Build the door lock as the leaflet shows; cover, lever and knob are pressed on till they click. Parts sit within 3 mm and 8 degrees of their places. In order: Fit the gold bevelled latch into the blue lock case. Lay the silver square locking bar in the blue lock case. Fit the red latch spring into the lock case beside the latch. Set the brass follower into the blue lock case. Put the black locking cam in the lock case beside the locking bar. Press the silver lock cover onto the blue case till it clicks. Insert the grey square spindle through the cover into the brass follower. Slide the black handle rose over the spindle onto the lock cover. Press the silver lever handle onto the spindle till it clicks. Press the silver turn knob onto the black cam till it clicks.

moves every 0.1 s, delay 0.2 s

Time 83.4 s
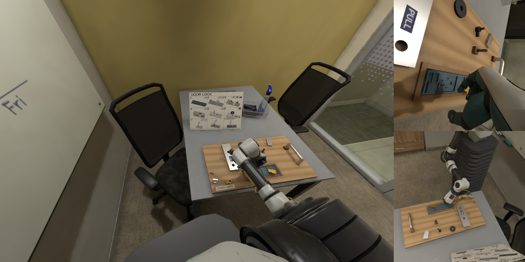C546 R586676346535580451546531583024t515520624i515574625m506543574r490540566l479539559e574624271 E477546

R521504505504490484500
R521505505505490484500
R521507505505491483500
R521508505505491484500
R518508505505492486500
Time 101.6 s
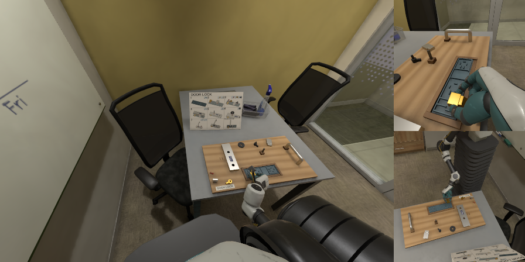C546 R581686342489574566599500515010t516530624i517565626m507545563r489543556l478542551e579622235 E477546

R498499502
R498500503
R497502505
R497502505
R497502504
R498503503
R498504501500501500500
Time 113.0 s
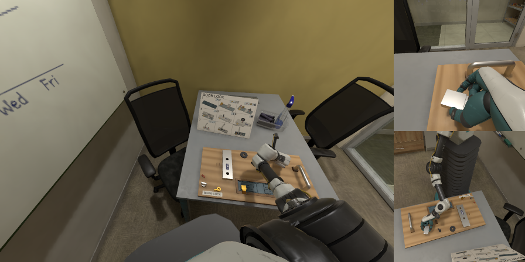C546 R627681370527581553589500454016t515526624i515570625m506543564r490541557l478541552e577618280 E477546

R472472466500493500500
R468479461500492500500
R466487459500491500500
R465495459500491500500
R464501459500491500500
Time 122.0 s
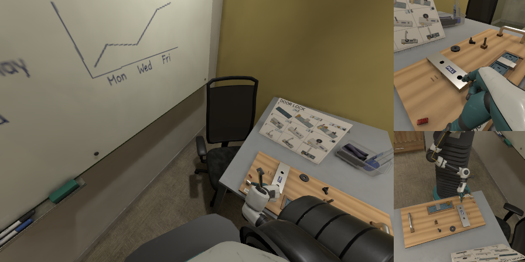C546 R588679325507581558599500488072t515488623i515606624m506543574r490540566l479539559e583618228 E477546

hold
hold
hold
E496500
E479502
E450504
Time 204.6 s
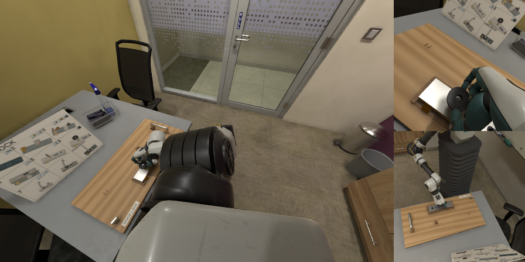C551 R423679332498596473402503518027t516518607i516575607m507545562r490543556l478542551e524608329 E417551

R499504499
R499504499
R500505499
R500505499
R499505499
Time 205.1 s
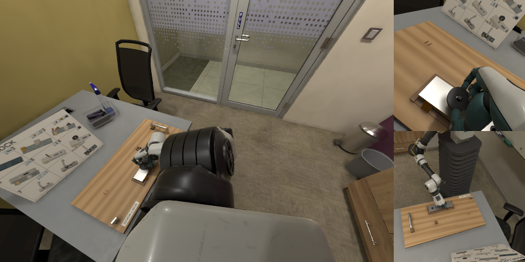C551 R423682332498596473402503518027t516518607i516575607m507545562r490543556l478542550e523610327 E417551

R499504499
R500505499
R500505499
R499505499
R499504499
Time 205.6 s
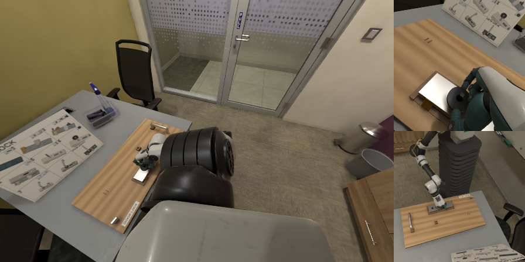C551 R423685332498596473402503518027t516518607i516575607m507545562r490543556l478542550e523612325 E417551

R499505499
hold
R499501499
hold
R500499499
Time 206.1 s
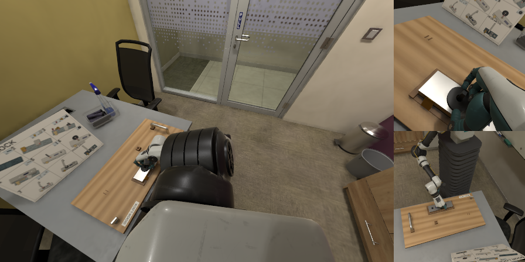C551 R423688332498596472402503518027t516518607i516575607m507545562r490543556l478542550e522614323 E417551

hold
hold
Rt501505499
Rt500503500i500497499
Rt500499500i500501500
Rt499498500i500502500
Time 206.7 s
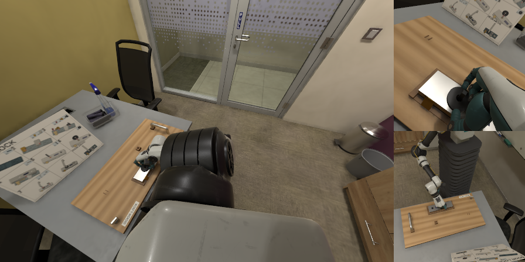C551 R423688332498596473402503518027t517518607i516575607m507545562r490543556l478542550e522614323 E417551

Rt499496502i499504502
Rt499496504i499504504
Rt499496504
Rt499496503i499504503
Rt499495502
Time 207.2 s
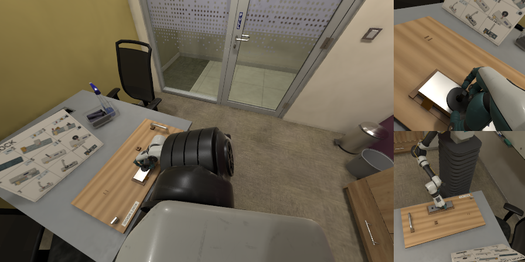C551 R423687332497596473402502518031t516516609i516578609m507545562r490543556l478542550e521614323 E417551

R501498499i499504502
R501491499t499495502
R500481499t500496501i500504501
R499472499t500500499i500500499m500499504r500499502l500499501
R499467499t500502498m500499506r500498506l501498505
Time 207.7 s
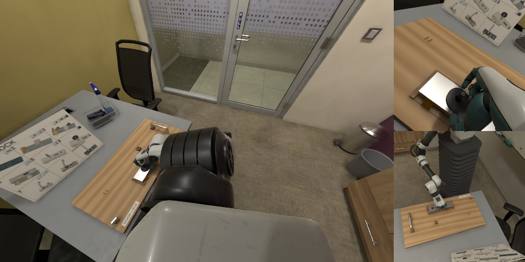C551 R423685332498596473402503518037t515511612i515582612m507545562r490543556l478542551e522612324 E417551

R499466499m500500506r500499504l501499504
R499474498m500500506r500497504l500500504
R499487498m500499505r500498504l500499504
Rm500499504l501499504
Rm500500503l501499503
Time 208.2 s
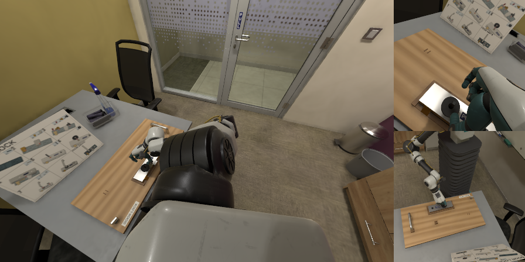C551 R423671332497596473402503518035t515513610i515581611m507544571r490540561l478540555e525601335 E417551

Rr500500502
Ri500500501r500501501
Rt501498504i501503505m499500505
Rt502491511i503512512m498506525
Rt500483513i503520512m498531545r500500501
Rt498479508i506518507m496556542
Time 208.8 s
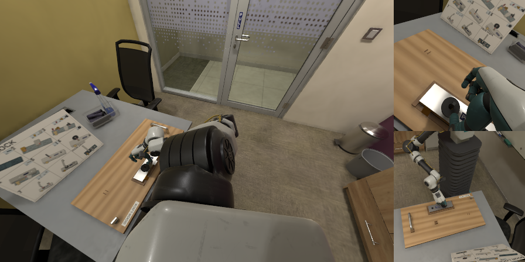C551 R423671332498596473402503518037t516511612i515584615m506544578r490540565l479539559e525600335 E417551

Rt500486503i506508502m499549524
Rt500492500i505504500m503534506
Rm504514500
hold
hold
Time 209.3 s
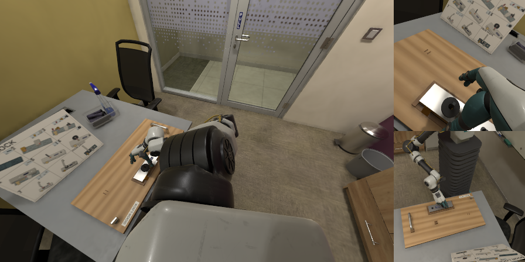C551 R423671332498596473402503518096t516489623i523605624m504602626r490540566l479539559e525600335 E417551

hold
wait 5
R500499505500496498500t500513501i500492500m500492500
R500499511501492495500t500516501i500488500m500488500
R499499518502488492500t500514501i500488500m500488500
R498498521502485491500t499512500i500489500m500488500
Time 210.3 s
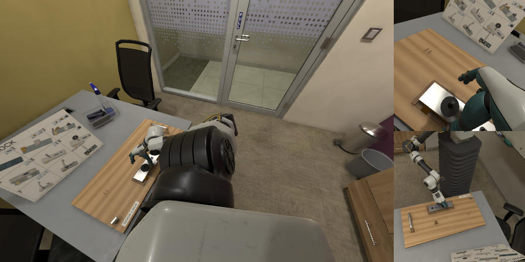C551 R423671333500596473401505515090t515495624i523599626m507602625r490540566l479539559e524600336 E417551

R499498523502484490500t499513500i500487500m500488500
R499498523503483490500t500513500i500488500m500488500
R500498522504483490500t500511500i500488500m500488500
R500498521504483490500t500508500i500495500m500488500
R500499521505484490500t500502500i500495500m500495500
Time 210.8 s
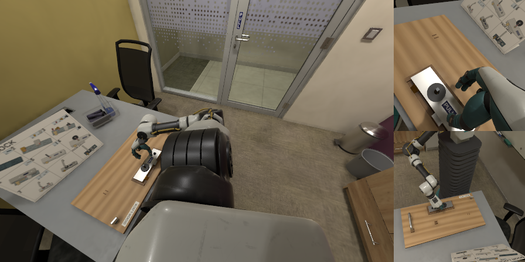C551 R424671345522595480403520489050t515516625i523579625m506582625r490540566l479539559e513598341 E417551

R500499522505484491500t500502500i500497500m500496500
R501499522506484491500t500502499m500498499r500500499
R501499521506483492500t500501500m500498500r500501500
R501499521507483492500t500504500i500498500m500498500
R502499521507484492500t500499500i501500500m500501500
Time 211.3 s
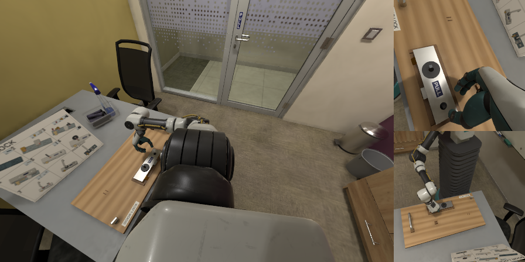C551 R425671356539592495413536467036t515521624i523573625m506573625r490540566l479539559e498605337 E417551

R502498520508484492500t500499500m499500500
R502499521508484493500m500501500
R502499521508484493500
R503499521509483493500
R502498520509483494500
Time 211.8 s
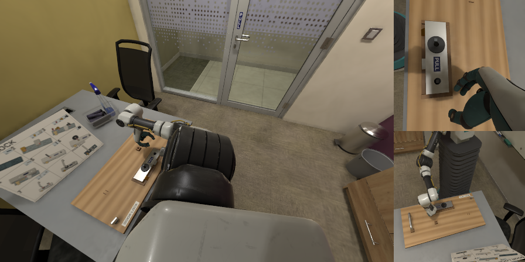C551 R426671368549585519431551450036t515522624i524572625m506572625r490541566l479539559e484608332 E417551

R503498520509484495500m500499500
R504499521510484495500
R504499521510483496500
R504499520510483496500
R504499521510484496500
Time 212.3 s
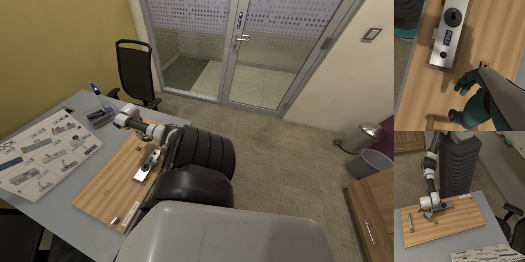C551 R428671381549575545452566442036t515521624i524572625m506572625r490541566l479539559e476609328 E417551

R504499520510484497500
R504499520510484498500
R504499517509486499500
R503499513507490499500
hold
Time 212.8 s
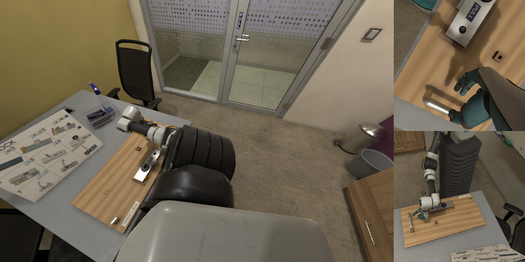C551 R429671393536562570474578443036t515521624i524572625m506571625r490541566l479539559e476610327 E417551

R501499501501498500500
hold
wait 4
R502497499
hold
hold
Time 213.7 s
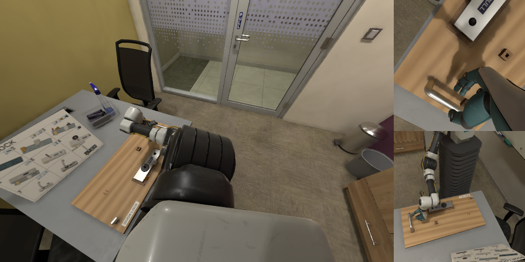C551 R429672397529558576480582446036t515521624i524572625m506571625r490541566l479539559e478611327 E417551

hold
R504507508501500500500
R508515516
R509517518
R507514515500500500500
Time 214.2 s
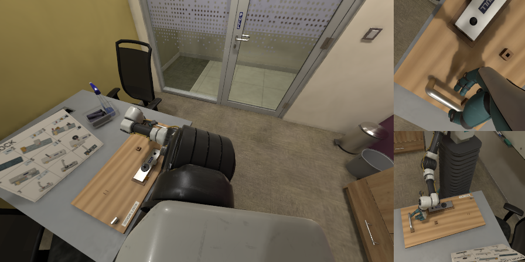C551 R429671397529558576479582446036t515521624i524572625m506571625r490541566l479539559e477611327 E417551

R505507508
R502501502
hold
Rt500505500i499495500m500495500
R501498498
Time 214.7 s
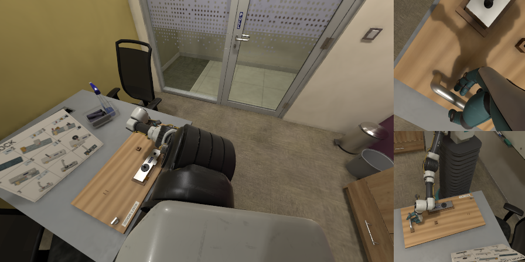C551 R433679405530557576480582446036t515521624i524572625m506571625r490541566l479539559e472608327 E417551

Rt500505500i500495500m500495500
Rt500504500i500495500m500495500
Rt500504500i500495500m500495500
Rt500504500i500495500m500495500
Rt500504500i500495500m500495500
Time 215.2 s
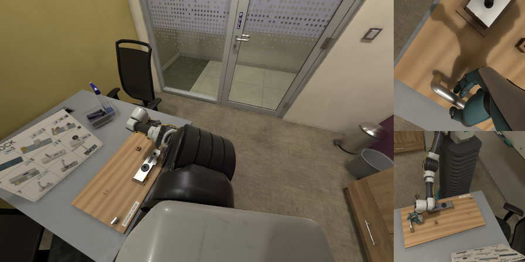C551 R433679405529557577480582447024t515527624i524566625m506565625r490541566l479539559e471608327 E417551

Rt500504500i500495500m500498500
Rt500501500i500498500
Rt500505499i500498499m500497499r500500499
Rt501510497i499496498m500495498r500500497l500500498
Rt501511497i499495498l501500497
Rt501512497i499494499m499494498r500500497
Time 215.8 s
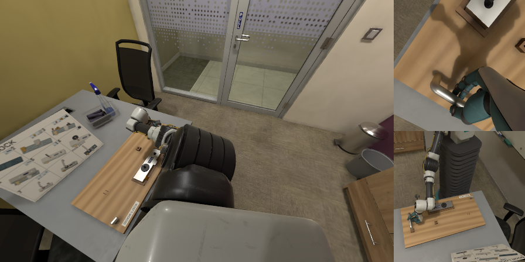C551 R433679405529557577480582446017t515530625i524561626m506561626r490541566l479539559e471608327 E417551

Rt501511497r500500497l501501497
Ri499494498
Rr500500497l500500498
Rr500500497l500500498
hold
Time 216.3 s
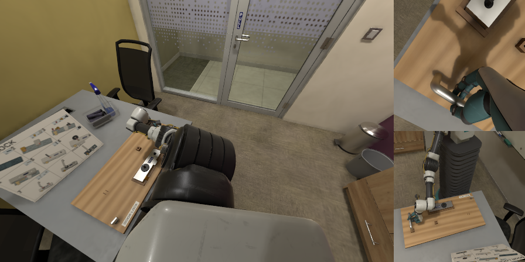C551 R433679405529557577480582446014t515531625i524560626m506560626r490541561l479540555e471608327 E417551

R501495498r500501497l500501498
R501491498
R501487499
R501485499m500494497r499501499l500501499
R501484499
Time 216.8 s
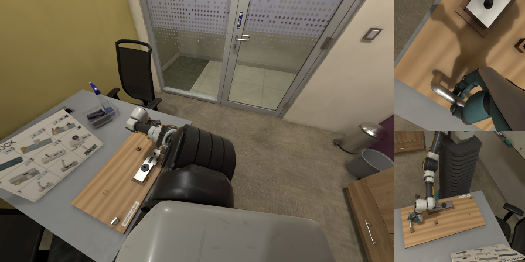C551 R433678405529557577480582446014t515531624i524561625m506561626r490541557l479540552e473608327 E417551

R501484498
R500484498
R501485499
R501488499
R501492499
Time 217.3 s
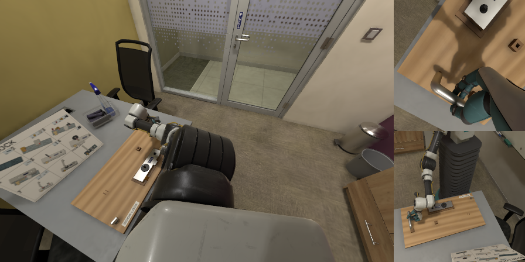C551 R432671404529557577480582446014t515531624i524560625m506560625r490542556l478541551e477608329 E417551

hold
hold
hold
B499504500
B498514500
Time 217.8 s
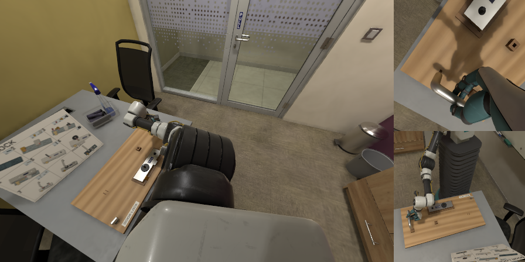C551 R433669405529557577480582446014t515531624i524560625m506560625r490542556l478541551e478608330 E417551

B496529501
B494541501
B493549501
B493549501
B493544501
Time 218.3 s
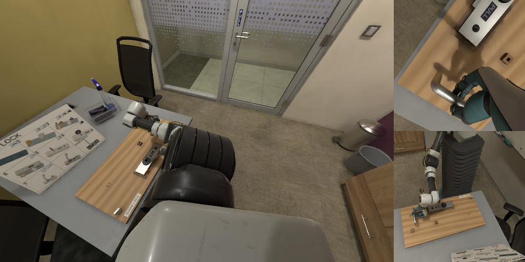C552 R432669402530558576480582446014t515531624i524560625m506560625r490542556l478541551e479608327 E417551

R501501503 B495532501
B497518500
hold
hold
hold
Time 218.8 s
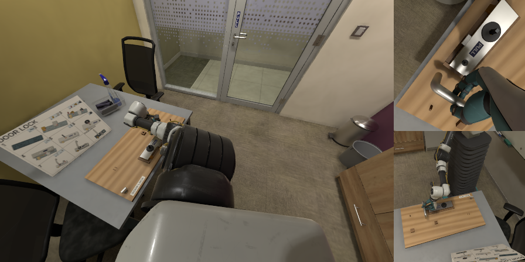C551 R433668407529557577480582447014t515531624i524560625m506560625r490542556l478541551e477607334 E417551

hold
hold
hold
hold
hold
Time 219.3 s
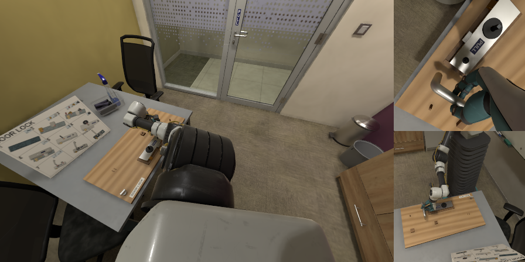C551 R432669404529557577480582447014t515531624i524560625m506560625r490542556l478541551e478608330 E417551

hold
hold
hold
R496486491
R491476482
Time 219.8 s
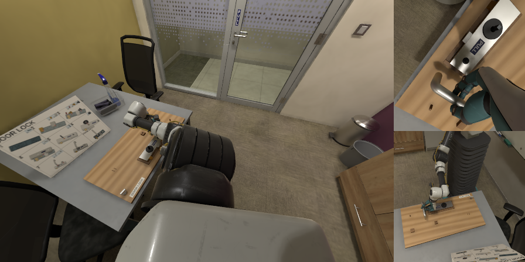C551 R433669405529557576480582446014t515531624i524560625m506560625r490542556l478541551e478607330 E417551

R484468472
R478467464
R473473458
R470483454499500500500
R469495453
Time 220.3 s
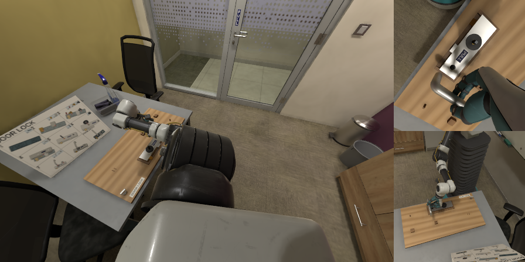C551 R425657393529557577480582447014t515531624i524560625m506560625r490542556l478541551e480609329 E417551

R471505454t500511497r500501499
R477512464
R484515474
R493510486
R498503494
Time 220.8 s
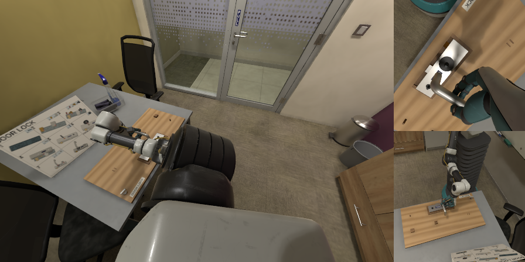C551 R412658372529558576480582446014t514531624i524560625m506561625r490543556l478541551e469615316 E417551

R501498499500500500500
hold
hold
R500498498
R499500496501500501500
R499501495
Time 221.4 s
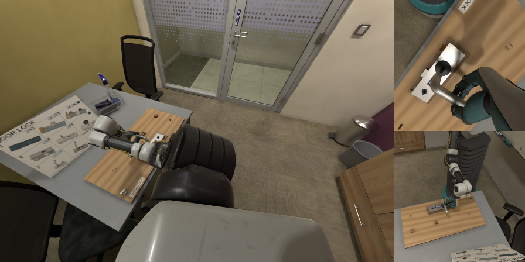C551 R410660369529558576480581446014t514531624i524560625m506561625r490543556l478541551e467616312 E417551

R500502494501500502500
R499501494
R500503496501500501500
R500504498
R501504499
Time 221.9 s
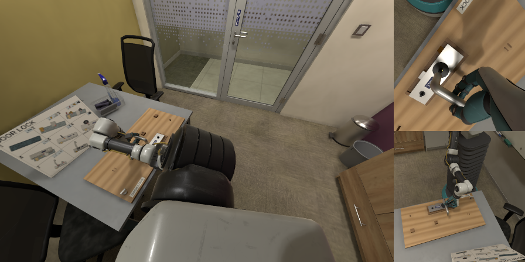C551 R410662368528558577478582447014t514531624i524560625m506561625r490543556l478541551e468618311 E417551

R501503499
R501504499
R501504499
hold
hold
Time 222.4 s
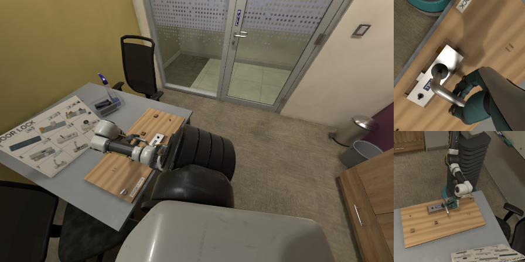C551 R409665368528557577478582447014t514531624i524560625m506561625r490543556l478541551e468618310 E417551

hold
R500499498
R500502498
R501504498
R501504499
R501504499t502511497
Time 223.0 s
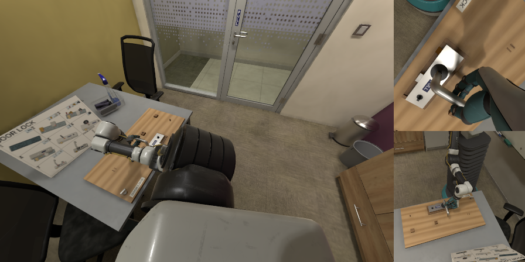C551 R409666367528557577478582447014t514531624i524560625m506561625r490543556l478541551e467618309 E417551

R500504498
R500504498
R500503498501500501500
R501503499
hold
